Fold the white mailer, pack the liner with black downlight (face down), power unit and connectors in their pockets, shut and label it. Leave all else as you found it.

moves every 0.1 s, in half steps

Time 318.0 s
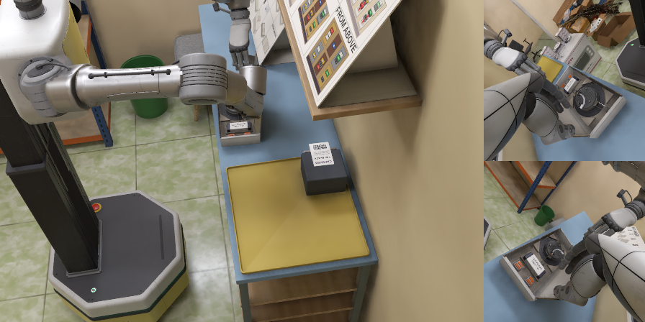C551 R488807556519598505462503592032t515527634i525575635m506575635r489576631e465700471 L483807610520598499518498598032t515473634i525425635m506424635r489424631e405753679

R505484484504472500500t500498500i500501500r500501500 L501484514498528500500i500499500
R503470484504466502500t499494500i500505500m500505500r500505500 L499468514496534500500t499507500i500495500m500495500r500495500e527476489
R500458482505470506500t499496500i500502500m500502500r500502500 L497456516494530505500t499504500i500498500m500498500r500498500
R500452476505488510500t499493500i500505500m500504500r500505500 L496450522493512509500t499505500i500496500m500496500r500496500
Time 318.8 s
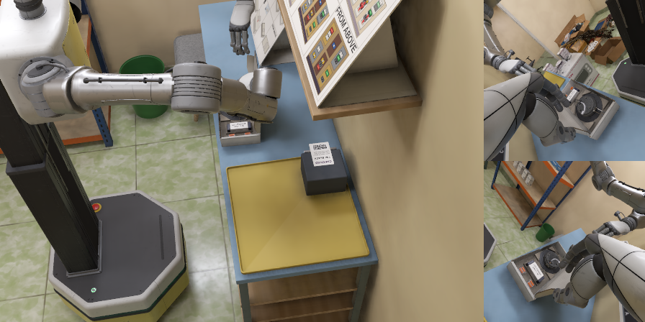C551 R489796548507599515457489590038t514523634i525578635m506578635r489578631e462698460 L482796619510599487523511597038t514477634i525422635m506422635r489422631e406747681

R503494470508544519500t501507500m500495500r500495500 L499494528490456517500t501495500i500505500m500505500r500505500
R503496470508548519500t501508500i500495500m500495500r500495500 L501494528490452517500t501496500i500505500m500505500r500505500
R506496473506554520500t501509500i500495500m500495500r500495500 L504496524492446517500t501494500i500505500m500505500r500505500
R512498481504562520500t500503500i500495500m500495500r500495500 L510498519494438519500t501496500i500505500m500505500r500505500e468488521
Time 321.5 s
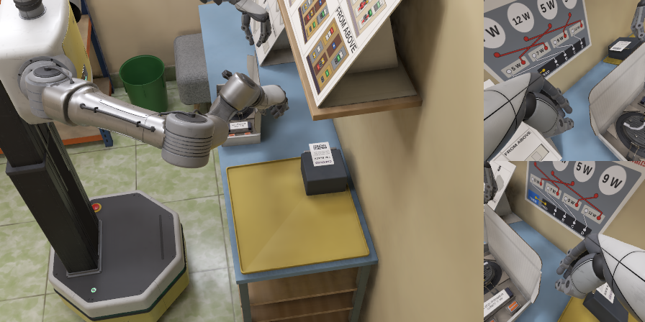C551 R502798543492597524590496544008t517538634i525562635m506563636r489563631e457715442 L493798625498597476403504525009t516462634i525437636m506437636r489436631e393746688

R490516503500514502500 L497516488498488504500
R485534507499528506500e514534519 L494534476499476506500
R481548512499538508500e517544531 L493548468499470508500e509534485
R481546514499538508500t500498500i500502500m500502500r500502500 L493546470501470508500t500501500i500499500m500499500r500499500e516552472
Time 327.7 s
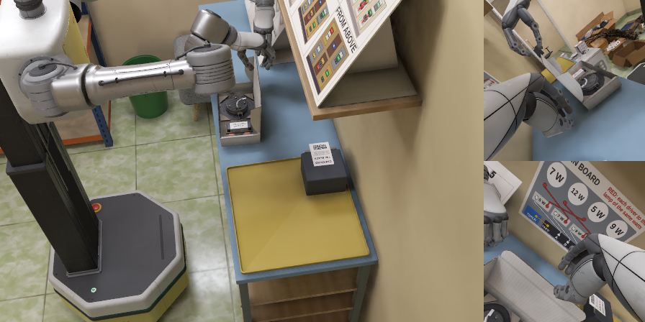C551 R495784580517599501596483520029t515528634i525573635m506573635r489574631e468711489 L497814633500598479505521598005t517460634i525439635m506439635r489438631e417754669

Re500612476
Re495614484
R498500498500500498500e489610491 L498498498
R498500498e482614502
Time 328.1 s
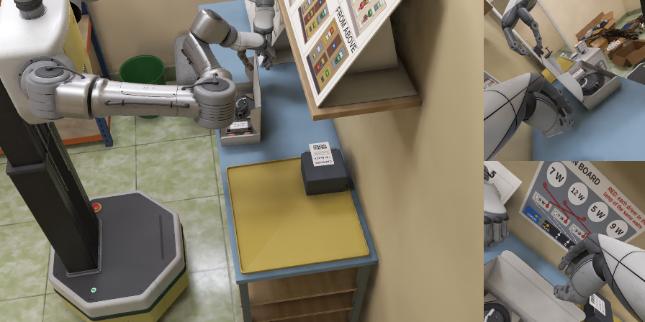C551 R495784580517599501596483521029t515528634i525573635m506573635r489574631e468733485 L497814633499598479505521598005t517460634i525439635m506438635r489438631e417755669

Re476612506
Re475596508
hold
hold
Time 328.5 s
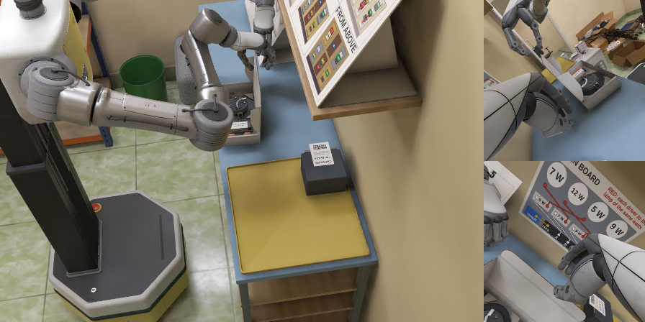C551 R495784580517599501596483521029t515528634i525573635m506573635r489574631e463751485 L497814633499598479505521598005t517460634i525439635m506438635r489438631e417754669

hold
R494520499500500498500t500501500i500498500m500498500r500498500
R490542497500502496500t500503500m500499500r500496500
R492550497t501508498i499496499m500498499
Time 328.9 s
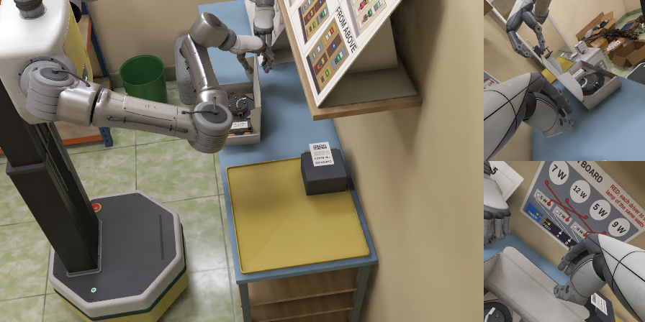C551 R494788580518598501596482520027t515529634i525572635m506572635r489572631e462754486 L497814633499598479505521598005t517460634i525439635m506439635r489438631e417754669

R494540497t500502500i500498500m500498500
R496522498t500502500i500496500m500496500r500496500
Rt500500501r500495500
R498500498t500502500i500496500m500496500r500495500
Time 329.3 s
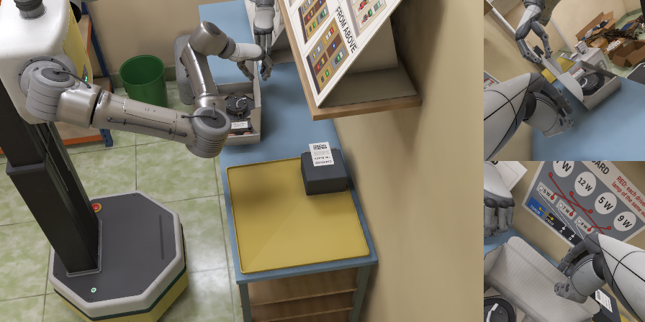C551 R494794580519598501596481520019t516533634i525568635m506568635r489567631e461757486 L497814633499598479505521598005t517460634i525439635m506438635r489438631e417754669

Rt500503500i500496500m500496500
Rt501503500
Rt500499500i500499500m500501500
Rt500504499i500497499m500499500
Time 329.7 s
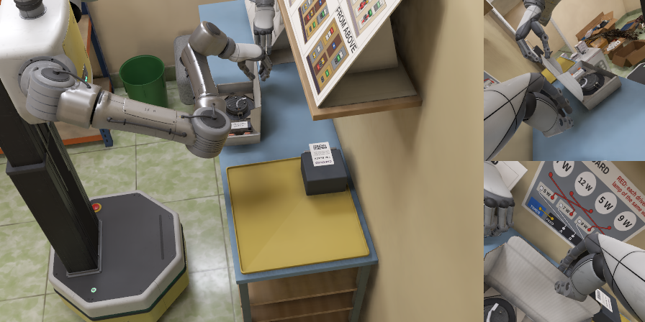C551 R494794580519598501596481520014t516535634i525564635m506566635r489565631e461757485 L497814633499598479505521598005t517460634i525439635m506438635r489438631e417754669

Rt500500501i500500501
Rt500501500i500499500m500499500
Rt500507498i499497499m500498499
Rt500501500i500500499m500501500
Ri500499501m500499501r500498500
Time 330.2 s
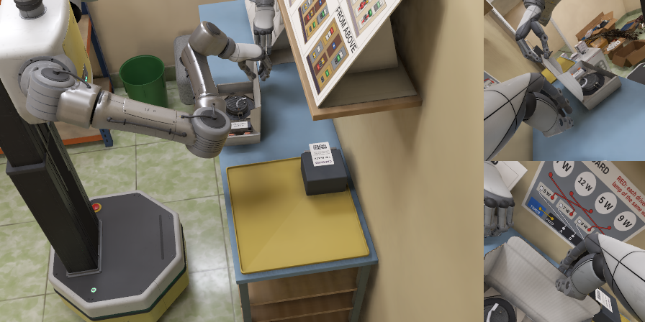C551 R494794580519598501596481520007t517540633i524561635m506564635r489565631e461757485 L497814633499598479505521598005t517460634i525439635m506438635r489438631e417754669

Rt500500502i501498501m500497501r500495500
Rt500503500i500496500m500495500r500495500
Rt501505500i500494500m500494500r500495500
Rt501505500i500495500m500495500r500495500
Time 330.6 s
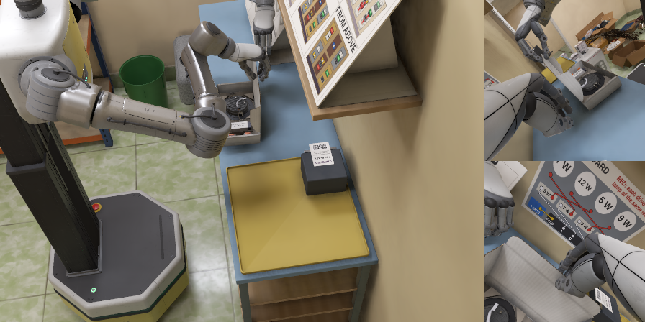C551 R494794580519598501596481520004t517540634i525559636m506560635r489560631e461757485 L497814633499598479505521598005t517460634i525439635m506439635r489438631e417754669

Ri500497500m500495500
Rt500504498i499496498m500499499r500495500
Rt501510496i498493497m500499498r500496500
Rt502516493i498490495m500497497
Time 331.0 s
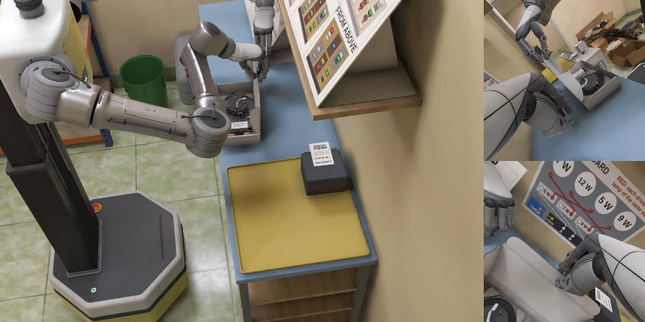C551 R494794580519598501596481520000t517542634i525557636m506557635r489554632e461757485 L497814633499598479505521598005t517460634i525439635m506439635r489438631e417754669

Rt502517494i498490496r500497498
Rt501516494i498490496r500496498
Rt501516494
R498496498502500498500t501516494i498489496r500497499
R496498496501500492500t501516494
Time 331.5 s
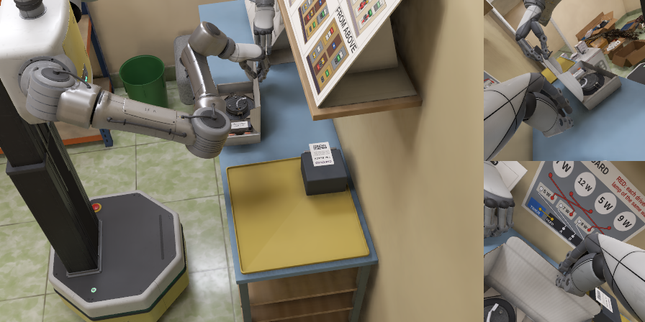C551 R494794580520598501596480520000t517543634i525557636m507556634r488554632e461758485 L497814633499598479505521598005t517460634i525439635m506438635r489438631e417754669

R494500497501500484500t501516494
R490500497502500474500t501516494r501496498
R486502497501500466500t501516494
R484508497502500460500t501516494e492518505
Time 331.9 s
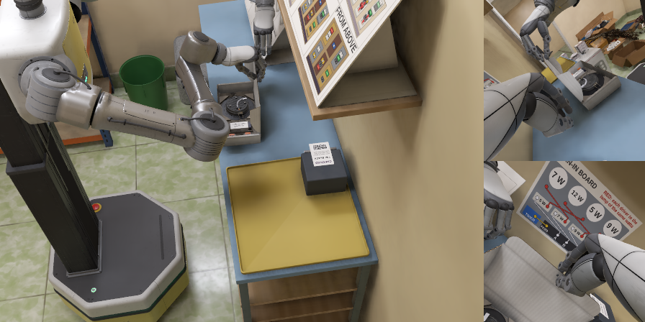C551 R493794580539592502590461519000t517543634i526557636m507556634r489554632e460760485 L497814633499598479505521598005t517460634i525439635m506439635r489438631e417754669

R484514497502500454500t501516494r500496498e491520507
R486520497502500452500t501515494e489524511
R488524499502500454500t501515494e487528515
R492526499501500462500t501514495e489524513
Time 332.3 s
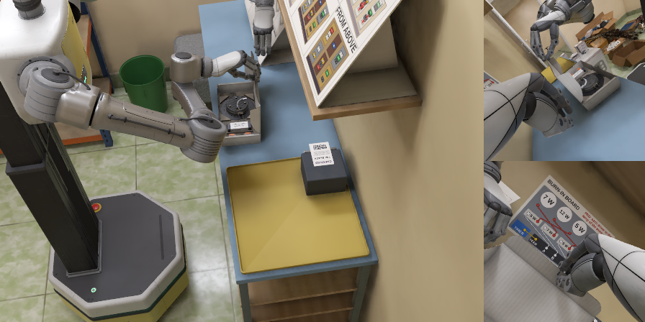C551 R491795580567574505572433518000t518544633i526558636m507557635r489556632e458764487 L497814633500598479505521598005t517460634i525439635m506438635r489438631e417754668

R496526500499500470500t501514495r500496498
R500526500500500476500t501514495
R502528500500500478500t501513495
R502530500502500474500t501513495
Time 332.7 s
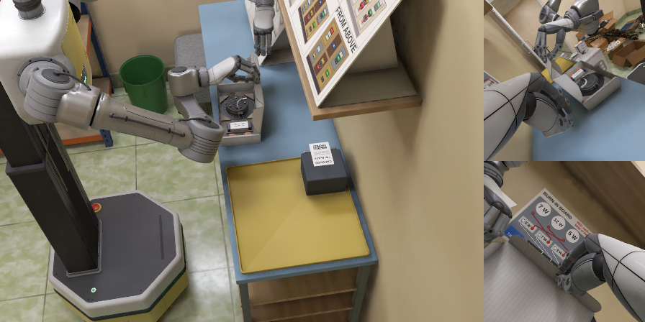C551 R491798580579561505560422517000t518546633i526559637m507558635r489556632e456768490 L497814633500598479505521598005t517460634i525439635m506439635r489438631e418755668

R502530500501500470500t501513495r500496498
R502526500499500472500t501513495r500497499
R500518500500498482500t501511496i497490496m500497499r500498499
R490502499500498502500t500504499i499497499m500499500r500499500
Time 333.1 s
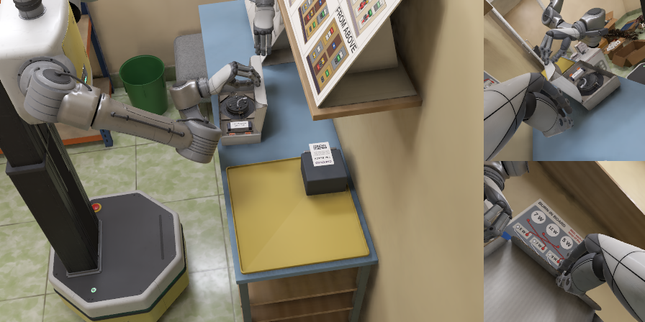C551 R492801580589545507543411516000t518544633i526560637m507558635r489555632e454772492 L497814633500598479505521598005t517460634i525439635m506438635r489438631e417754668

R482488498498500520500t500501500i501500500m500501500r500501500
R484478497497500534500t500500499i501500500
R490476499497500538500t500500499i500501500m500501500r500501500
R494484499498500526500m500501500r500502500
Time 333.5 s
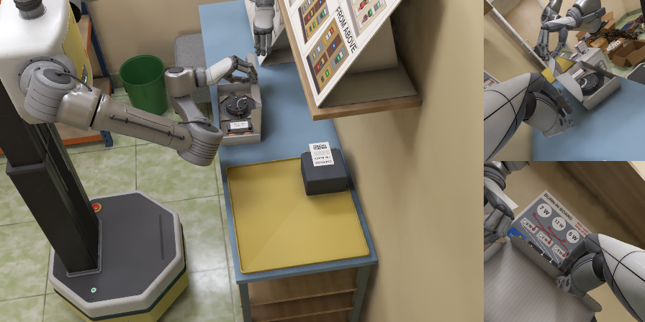C551 R489798580578562506560422518001t517543633i527561637m507559635r489556632e455770489 L497814633499598479505521598005t517460634i525439635m506438635r489438631e417754669

Rt500497500i499503500m500503500r500503500
Rt499493501i500508499m500507500r500508500
Rt498489501i499515499m500510500r500511500
Rt498490501i499508499r500508499
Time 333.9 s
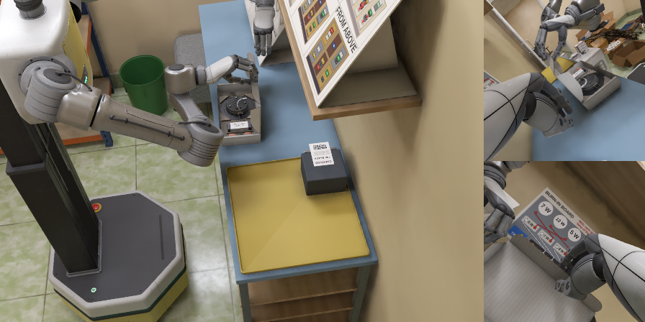C551 R488797580576565505563425518019t516535634i526573636m507568635r489566632e455770488 L497814633499598479505521598005t517460634i525439635m506438635r489438631e417754669

Rt499494500i499502499r500507500
R498494498500500504500t500498500i499496499
R492478497500500518500t500499500i500498500m500501500r500503500
R488458497499502534500
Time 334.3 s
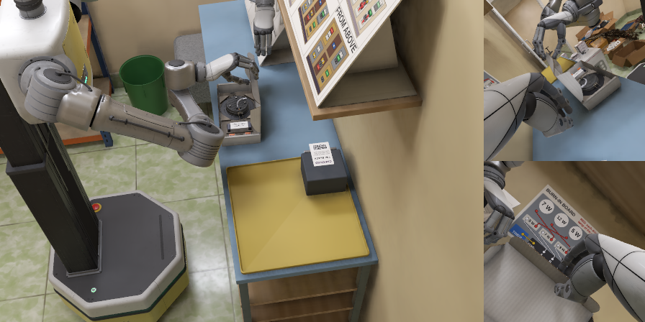C551 R487795580570571505570431518024t515531634i525571635m507571635r489571631e455769488 L497814633499598479505521598005t517460634i525439635m506439635r489438631e417754669

R500448502500504546500t500499500e514474501
R523446506502508548500t500501500e517468510
R543454510506512544500t500500501e516468519
R555468511505514538500t500501500i500499500m500499500r500499500
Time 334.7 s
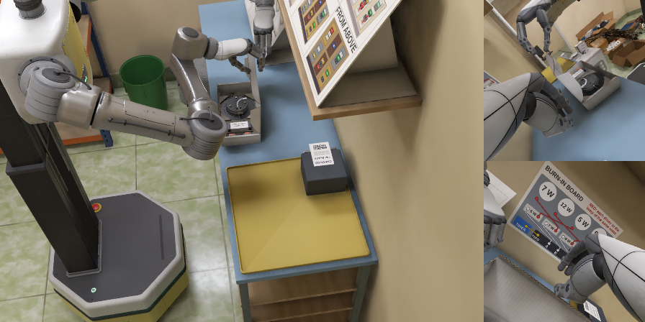C551 R491787581546589503588454513024t515531634i525571636m507571635r489571631e458764489 L497814633500598479505521598005t517460634i525439635m506438635r489438631e417754669

R555494509504512544500
R543518506503508552500
R514534501501504552500e502498518
R484536497498502544500e497504512
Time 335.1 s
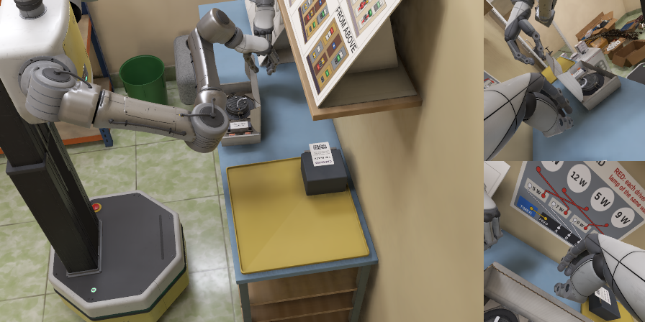C551 R497791583508600500599492507022t515532634i525570636m507570635r489571631e459762494 L497814633499598479505521598005t517460634i525439635m506439635r489438631e417754669

R453526496498500526500e493516507
R435514494501500510500e488524499 L497496494
R431512494t500499500e488526497 L498502476
R435518494 L500506456
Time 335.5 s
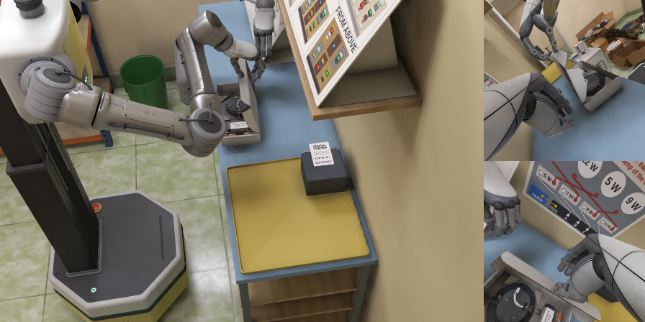C551 R486795582500600501600500507021t516533634i525570636m507570635r489571631e457766493 L498814631500598479505521598005t517460634i525439635m506439635r489438631e417755668

R441526495 L500514436
R443530495t499497501 L501516426
R445534497 L501518420500500500500
R447538497t499497501 L501520420
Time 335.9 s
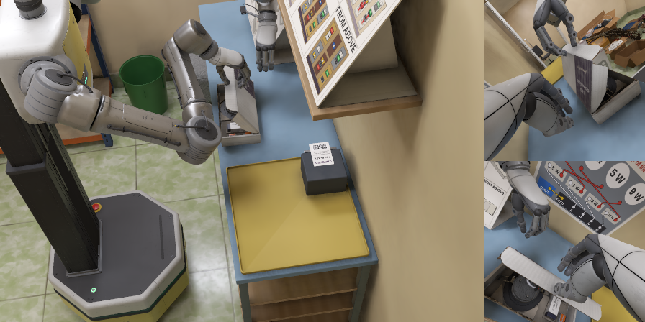C551 R475801582500600501600500507022t515532634i525570636m507570635r489571631e453773493 L499818617499598480505520598005t517460634i525439635m506438635r489438631e419759664

R453542496e484524499 L501526422e521518464
R457544496 L499532424e519518462
R466546497 L497536426
R474546496 L495540428
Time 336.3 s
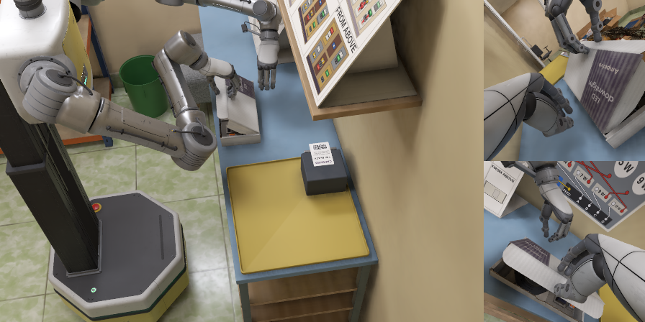C551 R465811581500600500600500507024t515530635i525570636m507570635r489571631e449778493 L499826599499598480505520598005t517460634i525439635m506438635r489438631e422763657

R486530497 L492540432
L488536435
R498500498 L483528445
R498498498t500501500m499501501 L482518459
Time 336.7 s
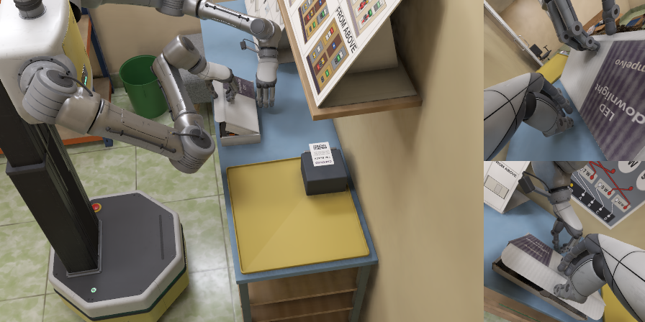C551 R464814581500600500600500507025t515529635i525570636m507570635r489571631e447781492 L498833587499598480505520598005t517460634i525439635m506438635r489438631e423769651

L486508477
Rt500502500 L493500491
Rt500502499
hold
Rm500499500
hold
Rm501499500
L498498500
